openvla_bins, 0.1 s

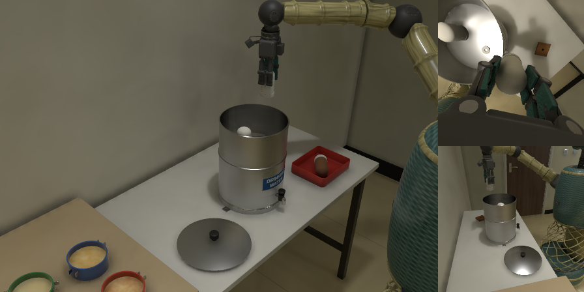R 176 -245 1693, 1 85 53, 40 -49 78, 46. Camera 1093, 1 -85 -52

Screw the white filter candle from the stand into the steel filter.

125 137 115 128 116 121 83
